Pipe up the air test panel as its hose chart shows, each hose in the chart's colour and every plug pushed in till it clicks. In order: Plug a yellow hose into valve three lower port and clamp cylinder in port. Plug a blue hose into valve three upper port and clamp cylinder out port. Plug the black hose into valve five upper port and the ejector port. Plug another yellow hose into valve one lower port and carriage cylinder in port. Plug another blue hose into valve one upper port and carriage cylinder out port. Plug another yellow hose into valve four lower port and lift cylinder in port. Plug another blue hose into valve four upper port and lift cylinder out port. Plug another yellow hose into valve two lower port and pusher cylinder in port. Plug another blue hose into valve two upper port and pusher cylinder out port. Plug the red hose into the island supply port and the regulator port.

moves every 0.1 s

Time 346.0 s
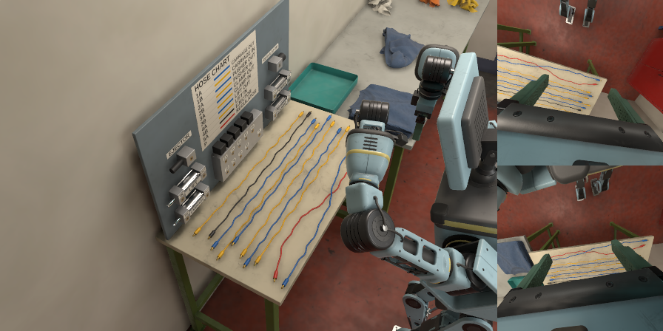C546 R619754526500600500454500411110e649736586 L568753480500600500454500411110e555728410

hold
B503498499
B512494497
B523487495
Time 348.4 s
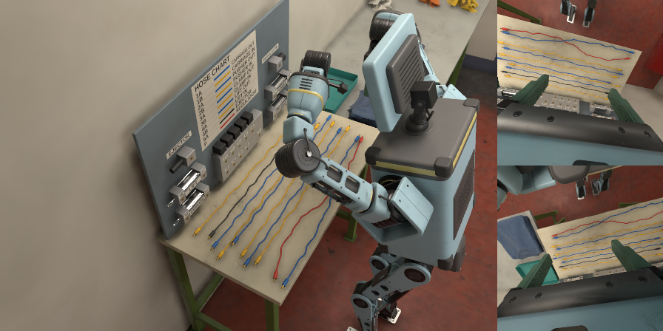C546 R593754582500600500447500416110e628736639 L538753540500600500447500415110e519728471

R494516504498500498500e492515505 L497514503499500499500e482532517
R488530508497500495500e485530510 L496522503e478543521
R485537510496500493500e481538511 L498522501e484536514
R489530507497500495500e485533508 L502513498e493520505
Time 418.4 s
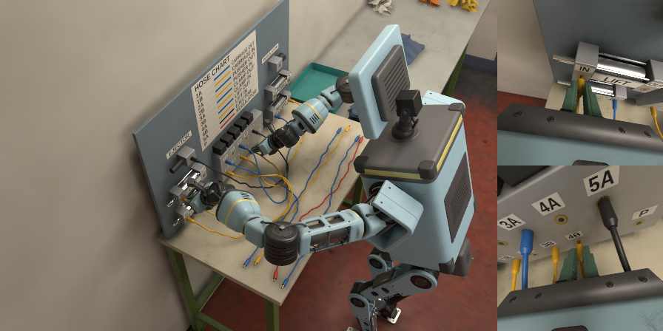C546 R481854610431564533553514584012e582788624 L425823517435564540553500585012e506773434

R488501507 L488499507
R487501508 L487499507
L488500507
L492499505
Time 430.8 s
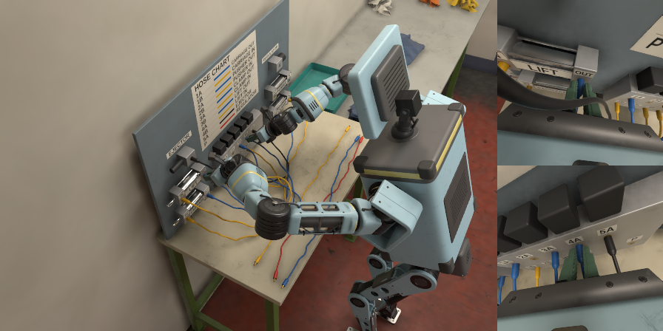C546 R479838612431564533553514584012e583777625 L441824547435564540553500585012e501770453

hold
hold
R499500500500500500514 L499500500500500500514
R498500500500500500510 L499500500500500500510
hold
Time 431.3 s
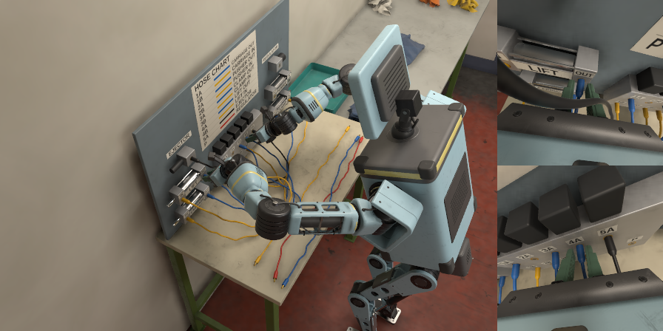C546 R479838612431564533553514584022e583778625 L441823547435564540553500585022e501770453

R500501500
hold
hold
R500499500 L500499500
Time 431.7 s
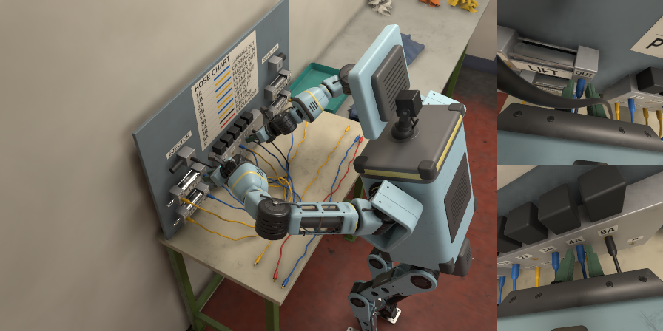C546 R479838612431564533553514584022e583778625 L441823547435564541553500585022e501770453

R501498500
R506494497 L505495497
R513488494 L513488492
R522481490 L522484483
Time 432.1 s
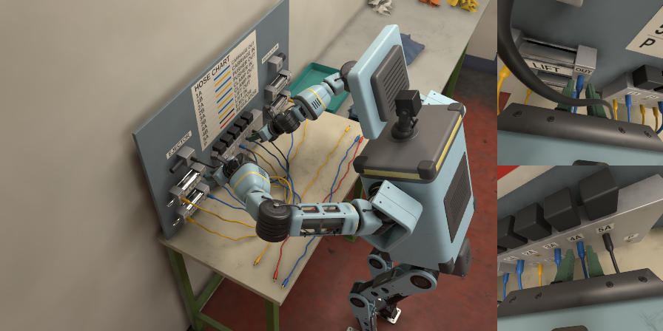C546 R483834610431564533553514584022e585775626 L444820544435564540553500585022e501769450

R531476485501502500500e513477508 L530487471e509492466
R541479486501506499500e514475507 L534491462500497500500
R549487491500511499500 L534494456500493500500
R552497499500515498500 L531498455500490499500
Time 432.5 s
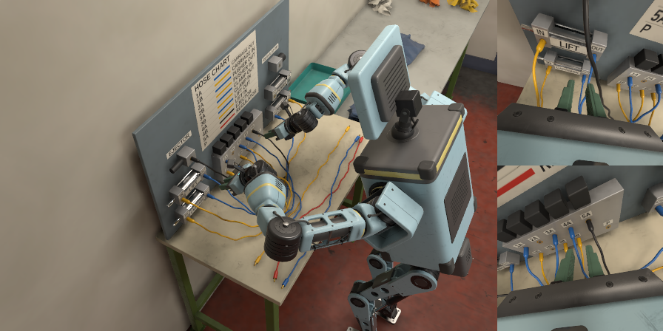C546 R502827605435564541562514577022e591766631 L459816527432564536547500588022e507768434

R551502508501517498500 L528501458500487499500
R547507515501518497500 L524506463500484500500
R543511520500519497500 L519511469500481500500
R540513523500519497500e507501506 L514516476499480499500e496498506
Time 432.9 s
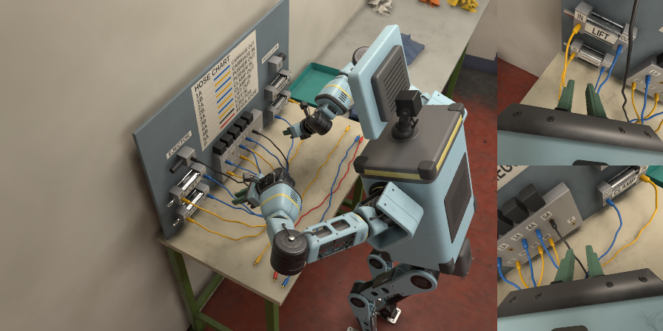C546 R522830612450565557580511558022e596765634 L469819512425564519524499597022e511771425

R538515525501519497500 L512518481499481499500
R537515525501519498500 L511520483499481500500
R537516524500519498500 L510521485500480500500
R537515524500519498500 L510521487500480500500
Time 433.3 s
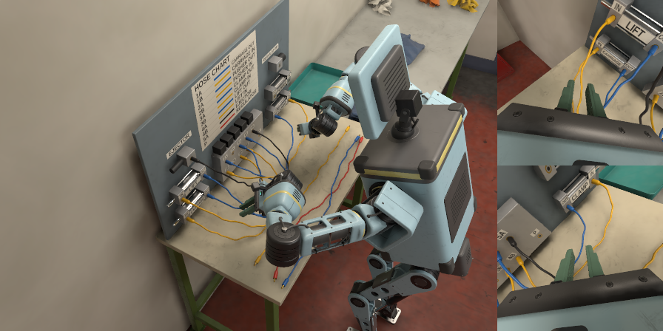C546 R538836623469566568594509533022e599768638 L474828505423564496495499600022e507772432

R537514524501519497500 L510521488499480500500
R537515524501519497500e510508509 L509521488499481499500
R536514523501519498500e512507509 L509521487500481499500e491506521
R537514522500518498500e514509510 L510521487500481500500
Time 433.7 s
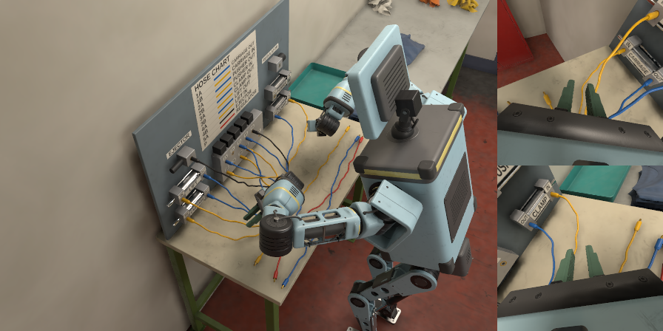C546 R554842633492566575600506506022e604771643 L478837500428564475466500594022e503774442

R537514522500518498500 L511520487500481500500
R537514522501519498500 L511521488500481500500
R537515521501519498500 L511521488499481500500
R537516520500518498500 L511521488499480500500
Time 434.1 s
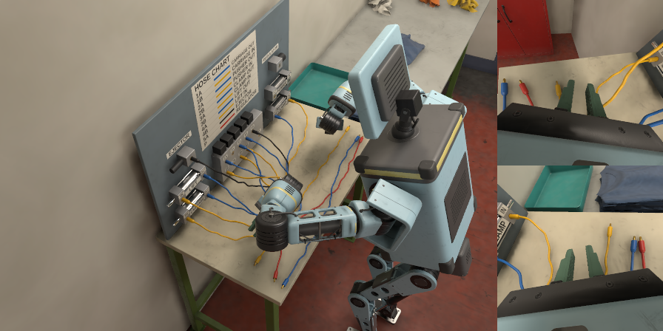C546 R571849643515565574597503478022e612777648 L483846494438564454441500580022e500780449

R536516519500518498500 L511520489500481500500e497514514
R536519517500518498500 L511521489500481500500e497506514
R536521515501518498500 L512522488500481500500e498507514
R530523512501516498500 L510523490500484500500e498511508
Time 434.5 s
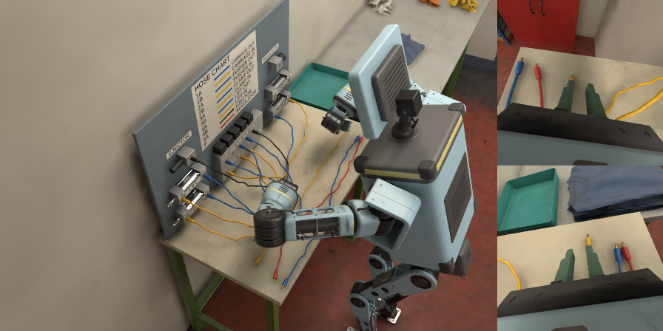C546 R586857650536564568588501453022e620783652 L488856490453564439420499560022e499785456

R519523507500510499500 L507524493500489499500
R509518503500504499500e500508500 L504520496500494499500
R503508501500502500500e498501499 L502509498500497500500
R500502500
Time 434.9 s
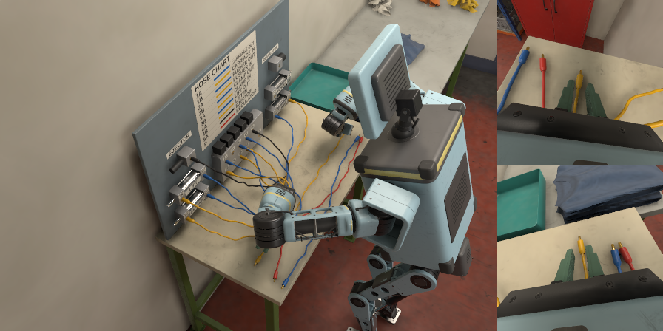C546 R590864652541564565584500446022e621786652 L490863488459564435415500553022e498789458

hold
hold
hold
R502504504500499500500 L497505497
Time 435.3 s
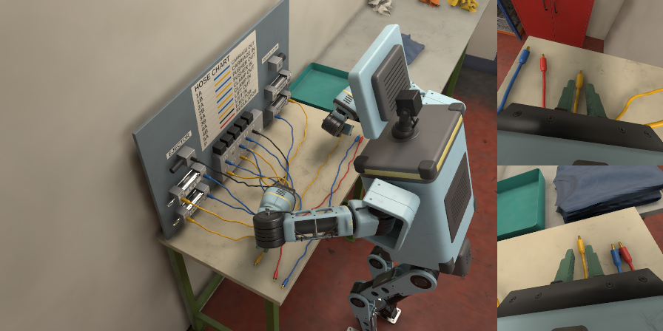C546 R590864652541564565585500447022e621786652 L489863488459564435415500553022e498789458

R505509508500498500500 L494510492
R506513510 L493512490500499500500
R506513510500499500500 L493513490
R505512508 L495513492
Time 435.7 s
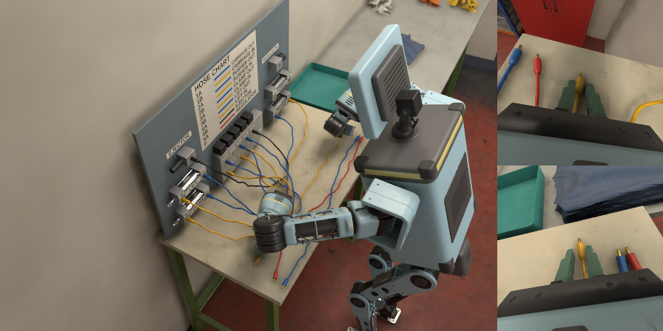C546 R593869656540564566586500448022e623788653 L487868484460564435415500552022e499791455

R503510505 L496510495
R501506502 L498506498
R500502501
hold
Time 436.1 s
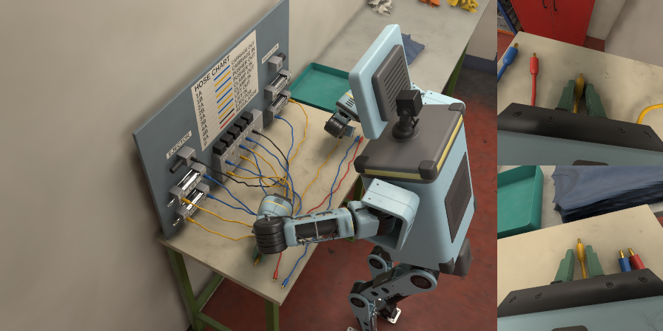C546 R593871657540564566586500449022e624790653 L486870483459564435415500553022e499793455

R500501500500500500478 L500502500500500499478
hold
hold
hold
hold
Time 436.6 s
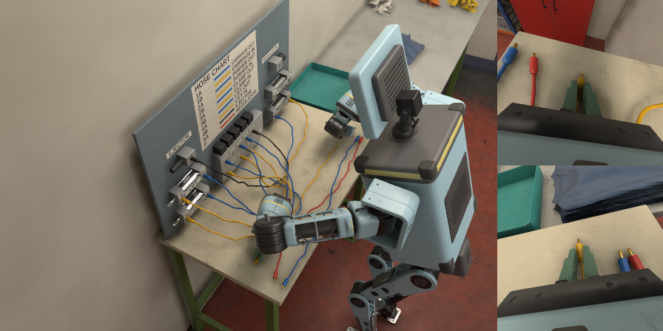C546 R594871657540564566586499448012e624790653 L486870483459564435415500553012e499793455

hold
R498493499 L503491503
R495484496 L506480507501501500500
R491474491500498500500 L509470515501504500500
